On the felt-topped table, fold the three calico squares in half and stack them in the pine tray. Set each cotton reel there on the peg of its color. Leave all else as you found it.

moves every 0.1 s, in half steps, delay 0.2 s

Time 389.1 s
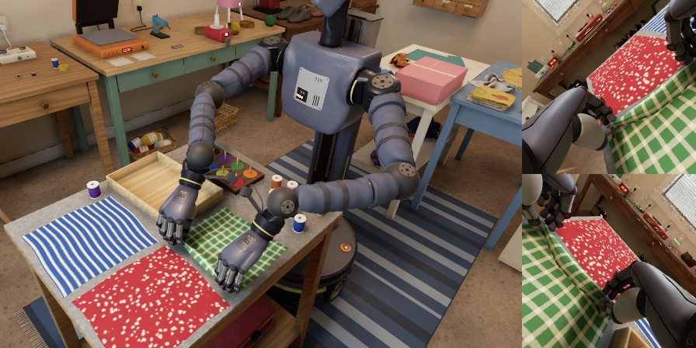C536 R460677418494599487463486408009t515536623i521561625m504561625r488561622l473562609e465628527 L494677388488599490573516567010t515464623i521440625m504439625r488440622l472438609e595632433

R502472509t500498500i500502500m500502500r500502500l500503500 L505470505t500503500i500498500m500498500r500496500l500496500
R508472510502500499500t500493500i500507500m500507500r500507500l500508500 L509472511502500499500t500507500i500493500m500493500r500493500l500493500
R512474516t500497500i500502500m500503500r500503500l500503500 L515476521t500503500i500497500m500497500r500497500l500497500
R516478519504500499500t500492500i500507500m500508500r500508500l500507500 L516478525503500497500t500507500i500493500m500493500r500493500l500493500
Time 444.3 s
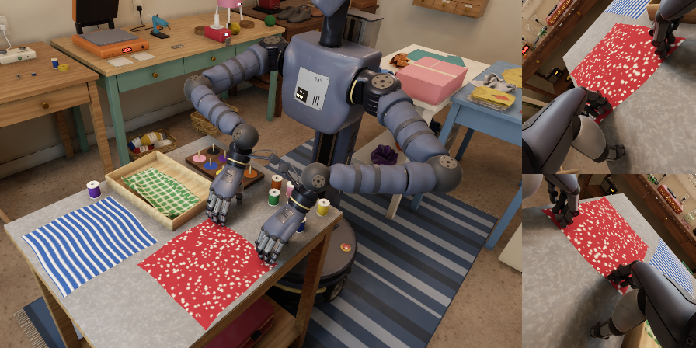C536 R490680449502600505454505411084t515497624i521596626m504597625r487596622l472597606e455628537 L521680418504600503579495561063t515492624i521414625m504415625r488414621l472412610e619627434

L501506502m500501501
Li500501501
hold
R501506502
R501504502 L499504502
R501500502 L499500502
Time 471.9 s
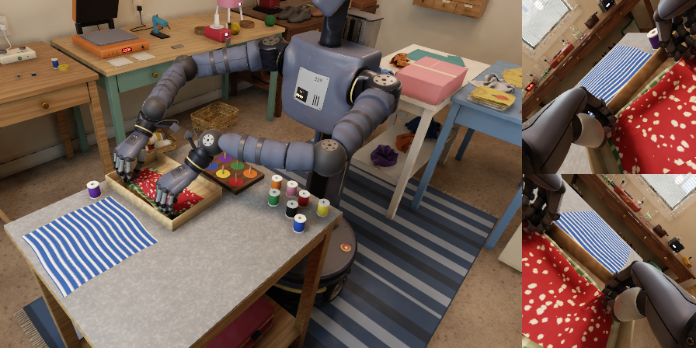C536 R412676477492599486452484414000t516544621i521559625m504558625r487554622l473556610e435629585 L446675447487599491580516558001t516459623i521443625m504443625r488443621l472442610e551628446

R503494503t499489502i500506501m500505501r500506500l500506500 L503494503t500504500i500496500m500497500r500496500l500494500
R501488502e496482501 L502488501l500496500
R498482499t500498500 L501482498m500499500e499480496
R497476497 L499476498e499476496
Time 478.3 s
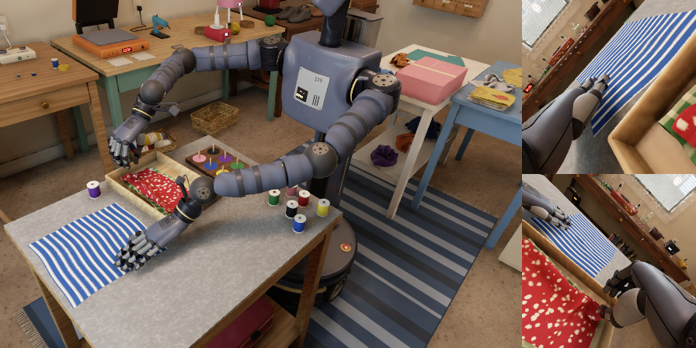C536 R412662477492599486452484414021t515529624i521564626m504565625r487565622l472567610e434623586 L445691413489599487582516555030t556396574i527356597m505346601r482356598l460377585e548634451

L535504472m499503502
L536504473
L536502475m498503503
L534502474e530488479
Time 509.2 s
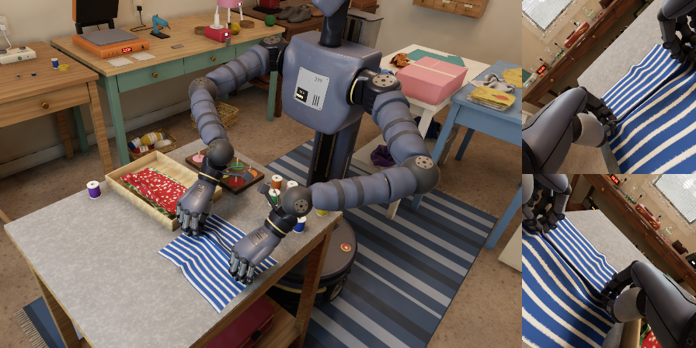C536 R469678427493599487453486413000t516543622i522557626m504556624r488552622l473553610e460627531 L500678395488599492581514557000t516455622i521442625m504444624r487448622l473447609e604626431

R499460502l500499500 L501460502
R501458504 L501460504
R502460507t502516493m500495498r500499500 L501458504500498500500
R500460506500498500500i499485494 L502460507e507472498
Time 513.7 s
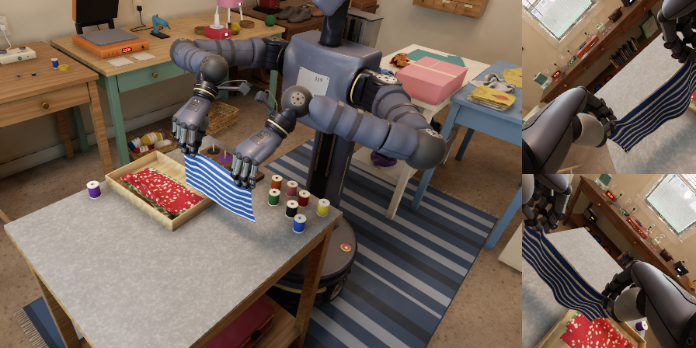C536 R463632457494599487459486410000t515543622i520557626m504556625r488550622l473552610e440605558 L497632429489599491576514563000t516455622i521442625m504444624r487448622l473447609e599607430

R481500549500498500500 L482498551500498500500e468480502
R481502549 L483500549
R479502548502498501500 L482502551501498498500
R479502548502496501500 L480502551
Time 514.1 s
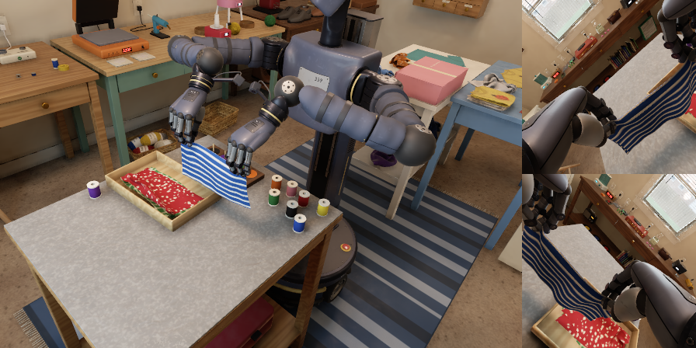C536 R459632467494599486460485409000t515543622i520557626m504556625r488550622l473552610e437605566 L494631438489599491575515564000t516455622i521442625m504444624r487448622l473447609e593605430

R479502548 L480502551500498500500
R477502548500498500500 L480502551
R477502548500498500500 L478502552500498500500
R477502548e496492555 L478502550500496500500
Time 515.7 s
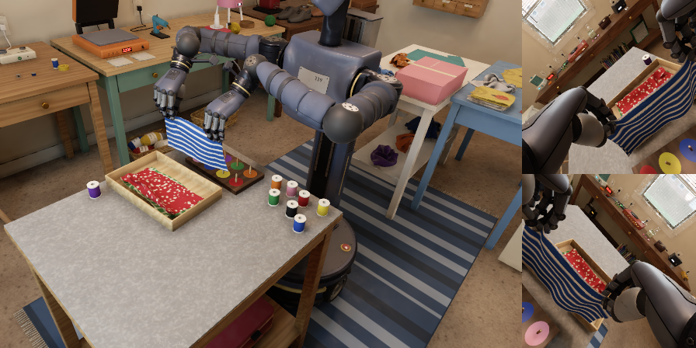C536 R439637508495599486464485408000t515543622i520557626m504556625r488550622l473552610e437610615 L474636481489599491573514567000t516455622i521442625m504444624r487448622l473447609e553602443

R497534503 L498534501
R498534501 L498534501e498506501
R499532502 L499534502
R499530502 L499528502
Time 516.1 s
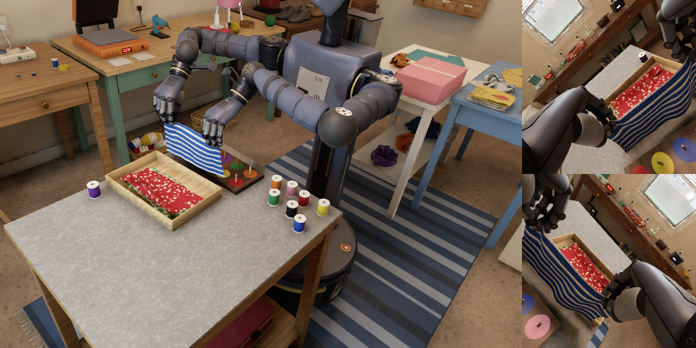C536 R438643509495599486464486408000t515543622i520557626m504556625r488550622l473552610e438612617 L473642482489599491573514567000t516455622i521442625m504444624r487448622l473447609e552604444

R500524500 L500524500
R501518498 L500518500
R500512500 L501512498
hold
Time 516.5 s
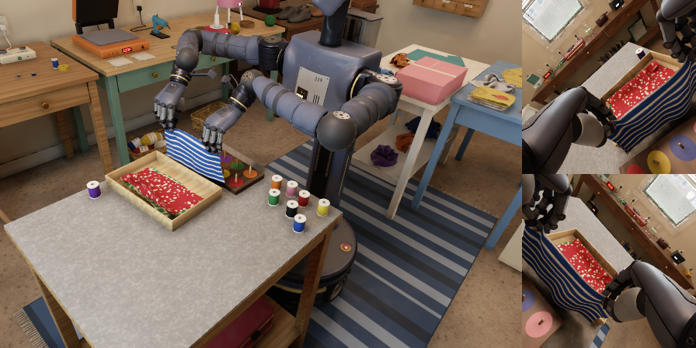C536 R438648509495599487464486408000t515543622i520557626m504556625r488550622l473552610e438614618 L473647482489599491573514567000t516455622i521442625m504444624r487448622l473447609e552607444

L502502501
hold
hold
hold
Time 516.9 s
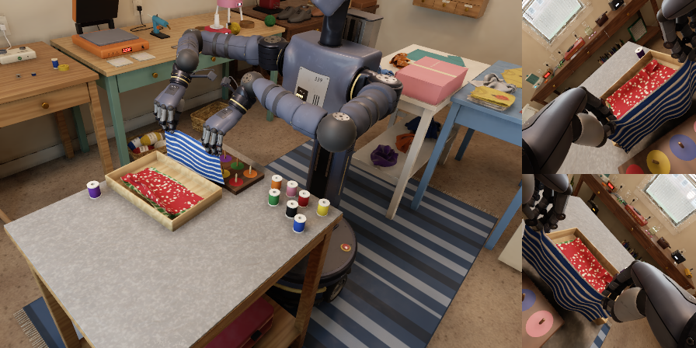C536 R438649510495599487464486408000t515543622i520557626m504556625r488550622l473552610e438614618 L473648482489599491573514567000t516455622i521442625m504444624r487448622l473447609e552608444

hold
L500502500
R500508500 L499506498
R499512498 L499510498
R497514497 L499514496
R497514495 L497514495
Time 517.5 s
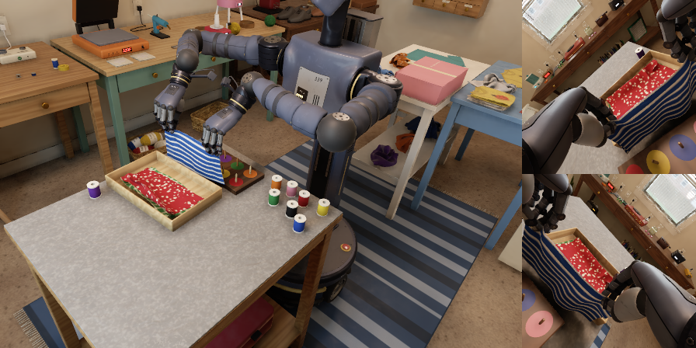C536 R438649509495599486464486408000t515543622i520557626m504556625r488550622l473552610e438614618 L473649482489599491573514567000t516455622i521442625m504444624r487448622l473447609e552608444

R498516493 L496516493
R496518493 L494516492
R492518490 L492518490
R491516487 L491518487
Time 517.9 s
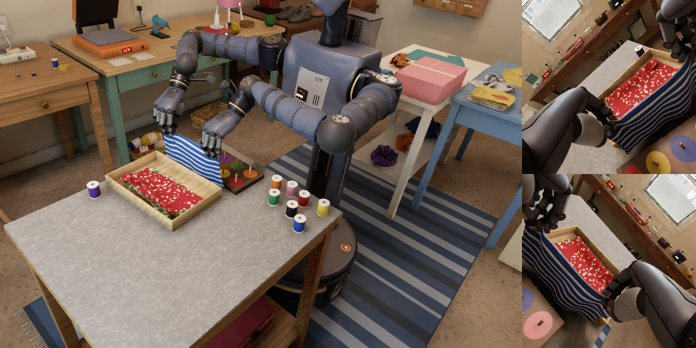C536 R437652508495599487464486408000t515543622i520557626m504556625r488550622l473552610e438615617 L472652481489599491573514567000t516455622i521442625m504444624r487448622l473447609e552610443

R490516485 L490518485
R488516482 L489516480500498500500
R485516479 L487514480
R483514477e493496479 L485514479e504498499
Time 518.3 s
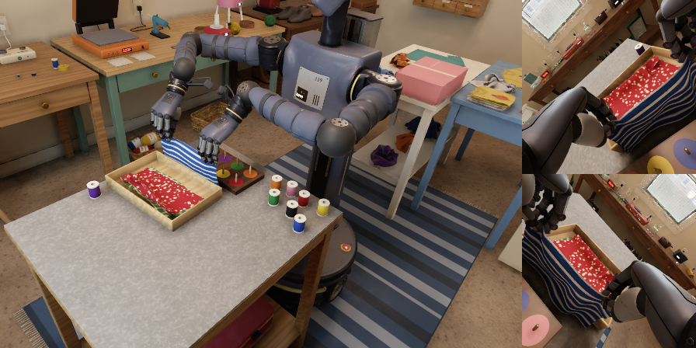C536 R435655506495599487464486408000t515543622i520557626m504556625r488550622l473552610e437616615 L470655479489599491573514567000t516455622i521442625m504444624r487448622l473447609e552612443

R483512477 L483514477e500494500
R483512479 L483514477
R483514479 L483512477
R483514479 L483514477
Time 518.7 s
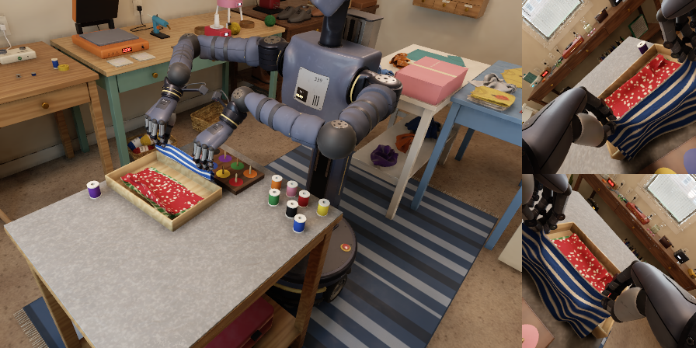C536 R431658501495599487464486408000t515543622i520557626m504556625r488550622l473552610e436617611 L467657474490599491573514567000t516455622i521442625m504444624r487448622l473447609e553612443

R485514477 L485514479
R485514479 L485514479
R485514479 L483512479
R483512479 L483512479
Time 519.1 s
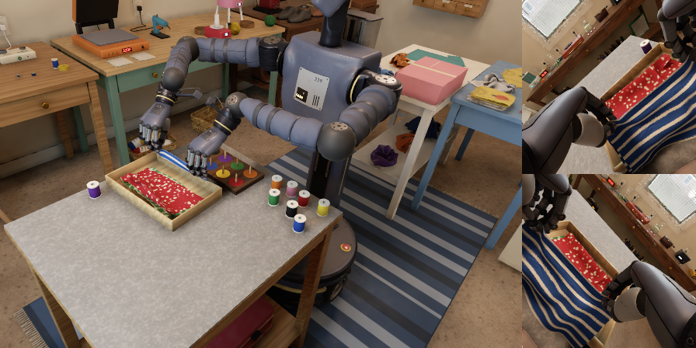C536 R427660496495599487464486408000t515543622i520557626m504556625r488550622l473552610e435619605 L463660469490599491573514567000t516455622i521442625m504444624r487448622l473447609e553614443

R483512479 L485514477
R485514479 L485514477
R485516477 L485514477
R485516479 L485516479e498494501
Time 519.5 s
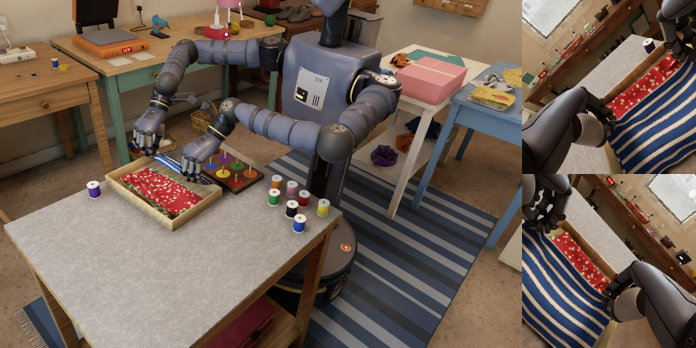C536 R424663491495599487464486408000t515543622i520557626m504556625r488550622l473552610e434620600 L459663464490599491573514567000t516455622i521442625m504444624r487448622l473447609e552616443

R485516479 L485516479
R485516479 L484516481
R484518481 L486518482
R486518482 L487518480
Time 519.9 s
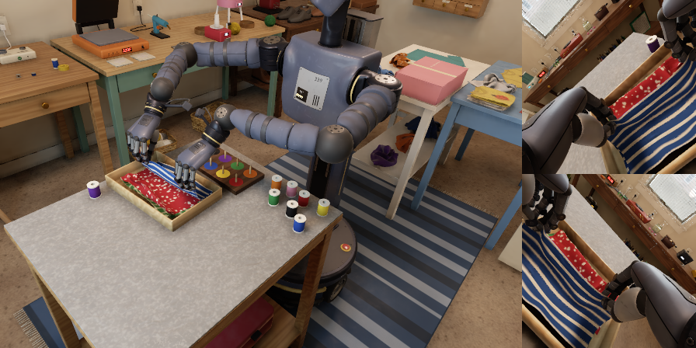C536 R421665487495599487464486408000t515543622i520557626m504556625r488550622l473552610e434621597 L456665460490599491573514567000t516455622i521442625m504444624r487448622l473447609e552616444

R490518485 L488516482
R491516487499502502500 L490516485500502500500
R491514489 L491516487
R492514490500502500500 L492516490499502502500
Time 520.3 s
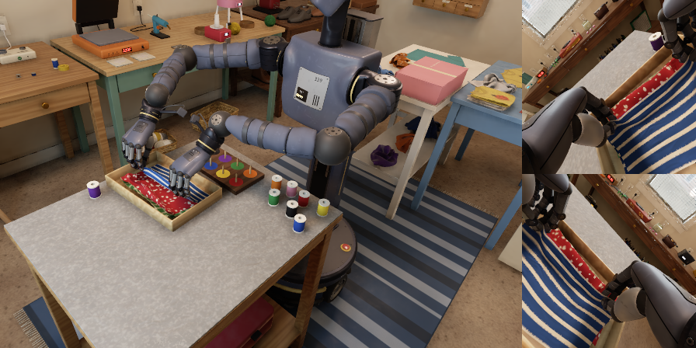C536 R418669483495599487464486408000t515543622i520557626m504556625r488550622l473552610e434623593 L453668456490599491573514567000t516455622i521442625m504444624r487448622l473447609e551618445

R496512493 L494512490
R495510495500502500500 L496510491500502500500
R497508495 L496508493
R499508498 L497508495
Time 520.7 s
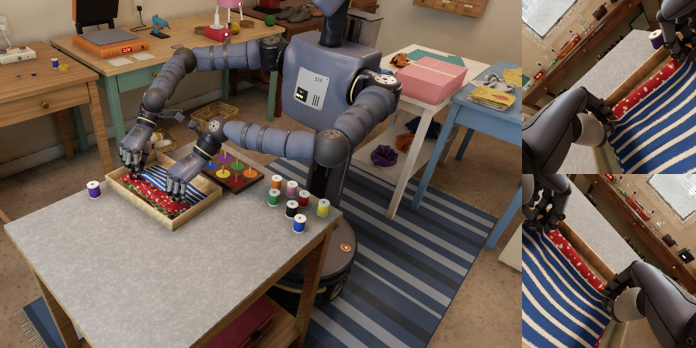C536 R416672481495599487463486408000t515543622i520557626m504556625r488550622l473552610e434624590 L451671453489599491574514566000t516455622i521442625m504444624r487448622l473447609e551620445

R498506499
hold
L500502500
hold
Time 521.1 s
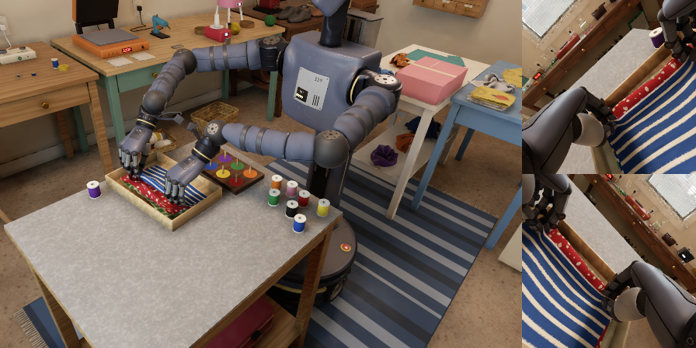C536 R416673481495599487462486409000t515543622i520557626m504556625r488550622l473552610e434625589 L451672453489599491574514566000t516455622i521442625m504444624r487448622l473447609e550621445

hold
R498506499 L501504498
R498510499 L499506498
R497510497 L495508495
R495508495500502500500 L493510494500502500500
R494506492 L494510492
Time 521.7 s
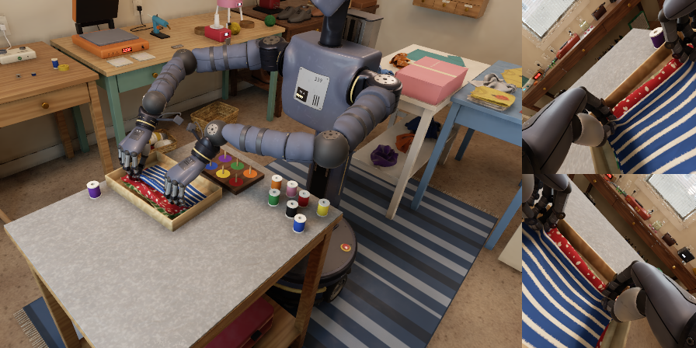C536 R415674480495599487462486409000t515543622i520557626m504556625r488550622l473552610e434625589 L450673452489599491574514566000t516455622i521442625m504444624r487448622l473447609e550621445

R494506492500502500500 L494508492
R494504492e498488491 L492506490500502500500
R494506492500502500500e499490489 L492504490
R494504492 L492504492
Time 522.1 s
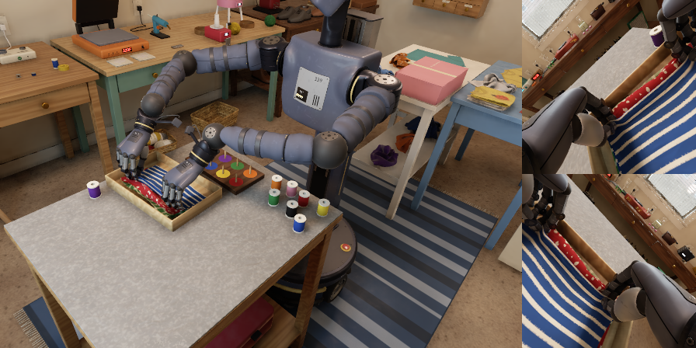C536 R414675479495599487461486409000t515543622i520557626m504556625r488550622l473552610e434626587 L449674451489599491575514565000t516455622i521442625m504444624r487448622l473447609e550622446

R494506492500502500500 L492506492500502500500
R494504492 L492506492
R495506495500502500500 L492504490499502502500
R495504497 L494502492
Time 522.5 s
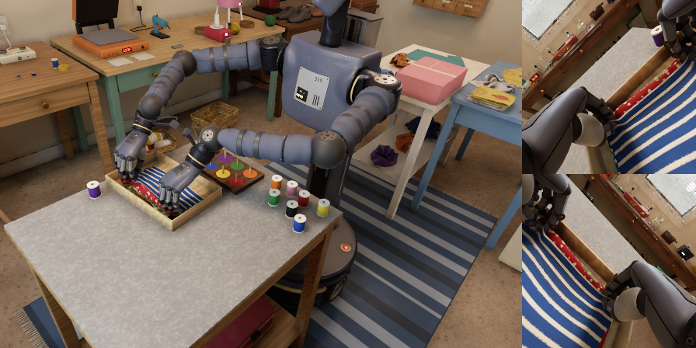C536 R413675477495599487460486409000t515543622i520557626m504556625r488550622l473552610e434625585 L447675449489599491576514564000t516455622i521442625m504444624r487448622l473447609e549622447

L497502495
R499502498 L499502498
hold
hold
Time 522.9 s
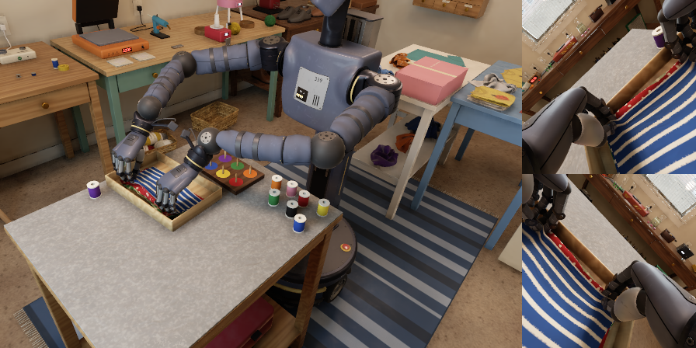C536 R412676476495599487459486410000t515543622i520557626m504556625r488550622l473552610e435625584 L446675447488599491576514563000t516455622i521442625m504444624r487448622l473447609e548623447

hold
R501502502t502513494i500487495m501496498r500501500l499501500 L502502501t502489495i499511496m500504498r500499500l500499500
R503502505t501502499i501496498m501502500r500507500l499505500 L503502503t501500499i500503498m500498500r500494500l499494500
R503502505t500490501i501506499m500508500r500510500l499512500 L505502503t500513502i500495500m500492501r500489500l499489500
R503502505t500485503i501509500m500509501r500515500l500514500 L505502503t500517503i500492500m500491501r501491500l500491500
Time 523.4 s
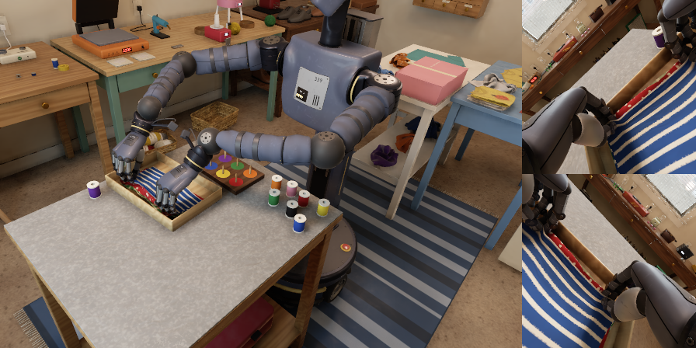C536 R412676476494599487459486410000t515543622i520557626m504556625r488550622l473553610e435625584 L446675447488599491576515563000t515455622i521442625m504444624r487448622l472446609e549623447

R503500505t499485503i500510501m500508501l500509500 L505502503t499516503i500491501m500493501r500491500l500492500
R502500507t500492501i500505500m500504500l500505500 L505500505t499508501i500496500l501494500
R502500507t500498500m500501500 L505500505t500502500i500499500m500499500
R503498505 L503498503
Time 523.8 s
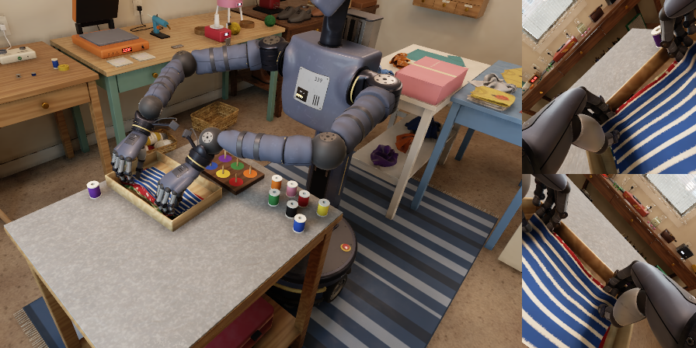C536 R412676477494599487459486410022t515528625i521565626m504566625r488566622l472567610e435625585 L447675448488599491576515563022t515472624i521434625m504435625r488436621l472435609e549623446

R501496502 L501496502
R502492501 L500492500
R502488501 L500488500e499480498
R500484500 L500484500
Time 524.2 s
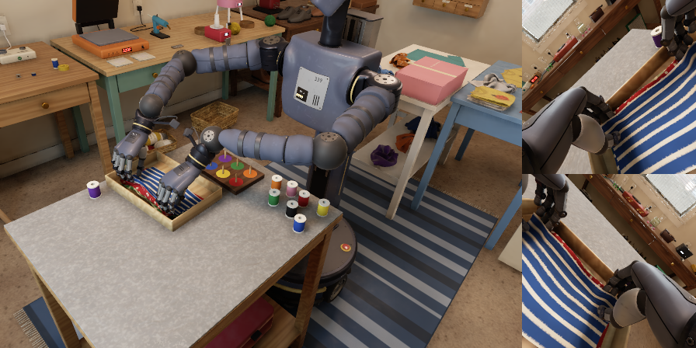C536 R413675479494599487459486410023t515528624i521566625m504566625r487567622l472568610e434625586 L447674449488599491576515563023t515472624i521434625m504434625r487434621l473432609e550622446

R500482500 L502480501
R500478500 L502478501
R500476500 L500476500
R500476500 L500478500
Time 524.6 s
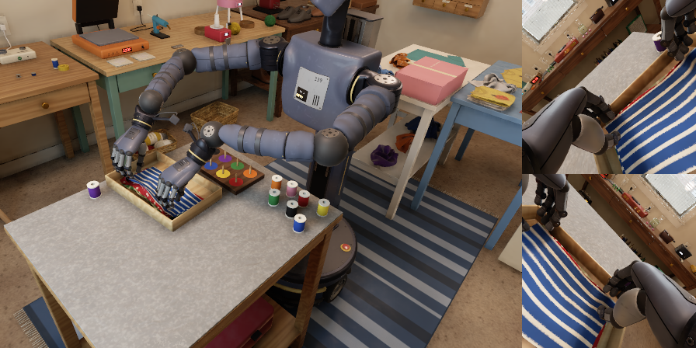C536 R413670478494599487459486410023t515528624i521566625m504566625r487567622l472568610e434623587 L448670449488599491576515563023t515472624i521434625m504434625r487434621l473432609e550619445

R500480500 L500480500
R500482500 L500482500
R500488500 L500488500
R500492500 L500494500
